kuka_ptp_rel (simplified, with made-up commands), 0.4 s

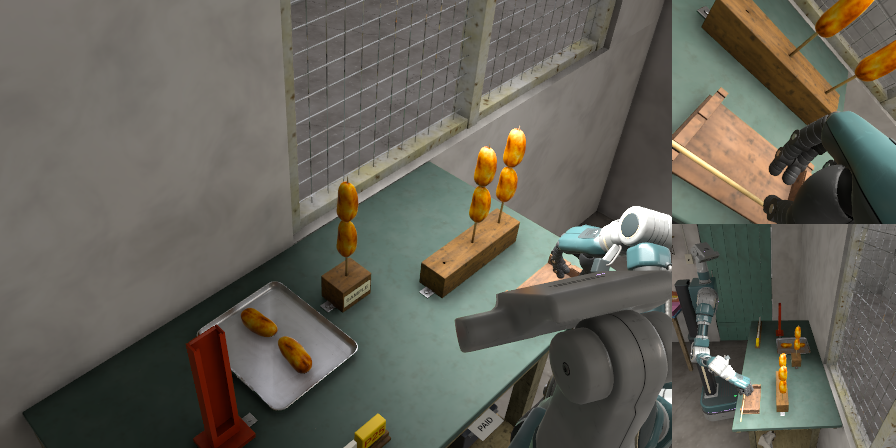R joints -16 38 72 87 54 -86 -48, 239 -682 924, -2 -12 -99, 99 -17 1, 17, tips 15 31 124, 24 63 125, 6 63 125, -10 40 66, -21 39 59. Torso joints 743. Base. Camera 20 372 1930, 45 -59 -67, -80 -60 0

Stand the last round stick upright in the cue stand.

PTP_REL {A1 0.71, A2 1.96, A3 0.67, A4 -5.99, A5 2.70, A6 -2.18, A7 -0.60}
GRIP(16.5)
